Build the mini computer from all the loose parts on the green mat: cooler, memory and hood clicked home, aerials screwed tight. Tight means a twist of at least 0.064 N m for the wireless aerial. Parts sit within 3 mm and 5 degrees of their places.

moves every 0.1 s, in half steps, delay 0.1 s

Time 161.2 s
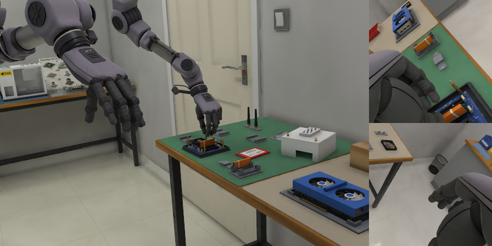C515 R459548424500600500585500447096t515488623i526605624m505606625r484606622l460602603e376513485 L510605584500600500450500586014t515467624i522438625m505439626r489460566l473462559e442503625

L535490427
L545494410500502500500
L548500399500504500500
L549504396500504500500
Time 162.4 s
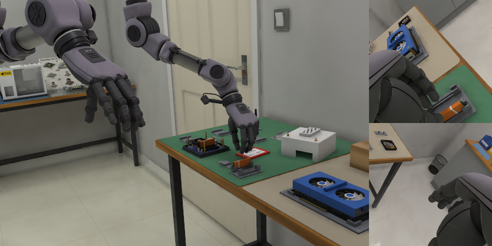C515 R459548423500600500585500447096t515488623i526605624m505606625r484606622l460602603e376513485 L533606534499600500454500589016t515468624i522437625m505438626r489460566l473462559e461514582

L498500501
hold
L501502502
L499508503
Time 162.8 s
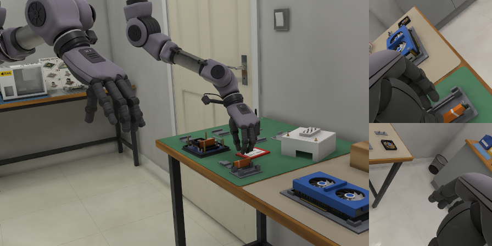C515 R459549424500600500585500447096t515488623i526605624m505606625r484606622l460602603e376513485 L533606534499600500455500589016t515468624i522437625m505438626r489460566l473462559e461514581

L499516503499498498500
L499530503
L498540501497498499500t500499500i500501500m500502500
L500532500497500499500t500495500i500504500m500506500
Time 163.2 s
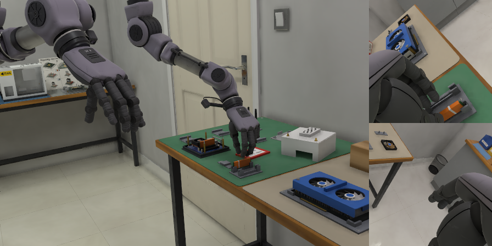C515 R459549424500600500585500447096t515488623i526605624m505606625r484606622l460602603e376513485 L533609534500600500454500589016t515468624i522437625m505438626r489460566l473462559e463514580

L500522500
L500510500t500496500i500504500m500506499
L500504500t500496500i500504500m500506499
Lt500496500i500504500m500503500
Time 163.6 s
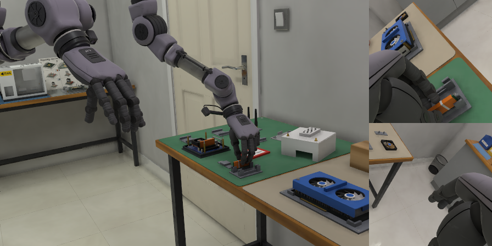C515 R459548423500600500585500447096t515488623i526605624m505606625r484606622l460602603e376513485 L533614534500600498454502589006t515464624i521441625m505444626r489460566l473462559e467513578

Lt500496500i500505500m500500499
Lt500501500i500505500m500500499
Lt501494498i500503499m500505498
Lt502481493i499509496m500511496r500500498l500500498
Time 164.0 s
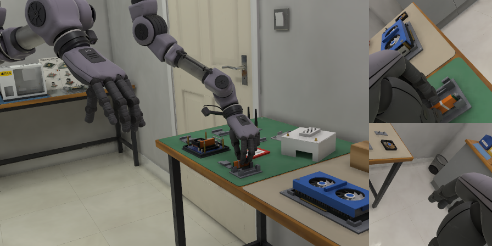C515 R459549423500600500585500447096t515488623i526605624m505606625r484606622l460602603e376513485 L533614534500600498454502589003t515462625i521445626m505444625r489460566l473462559e467513578

Lt504470486i499514493m500516492r500500497
Lt505467483i499516492m500517490l500500497
Lr500500497
L498498501t505469484r500500497l500500498
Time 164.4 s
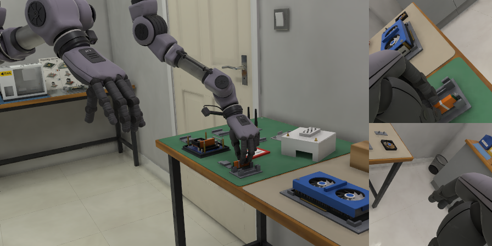C515 R459548423500600500585500447096t515488623i526605624m505606625r484606622l460602603e376513485 L533615534500600498454502589000t515460624i521445625m505446625r489460563l473462557e467513578

L498490501l500500498
L498480504r500500497l500500498
L493470516
L486462531500498500500r500499497l500499498
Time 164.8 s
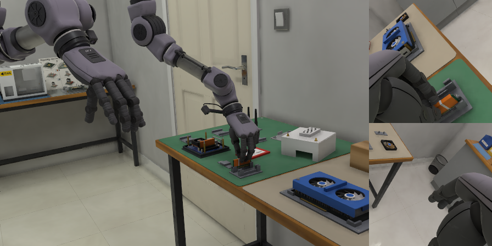C515 R459548423500600500585500447096t515488623i526605624m505606625r484606622l460602603e376513485 L533612534500600498454502589000t514460624i521445625m505445625r489460560l473462554e465514580

L474458556
L465458575500498500500
L454464597500496500500i499517492m500517491r500499499l500499499
L447470610501496502500
